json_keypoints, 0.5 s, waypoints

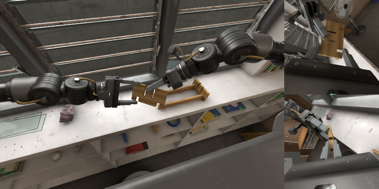R 418 -138 265, 16 79 -59, 66 -53 -53, 11. L 428 -78 242, -2 -94 -33, -44 30 -85, 74. Base. Camera 124 -20 613, 61 -17 -78, -27 -96 0
{"right": {"points": [398.3, -232.9, 335.5, 407.3, -129.5, 273.2, 427.9, -146.1, 256.6]}, "left": {"points": [431.1, 35.2, 281.5, 407.7, -63.9, 202.5, 449.2, -92.4, 282.1]}, "base": [0.0, 0.0, 0.000]}

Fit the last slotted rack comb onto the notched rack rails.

{"right": {"points": [397.9, -233.6, 335.5, 410.6, -133.1, 270.5, 423.8, -143.7, 259.7]}, "left": {"points": [431.4, 41.0, 283.3, 403.4, -55.1, 195.5, 454.2, -89.8, 292.9]}}
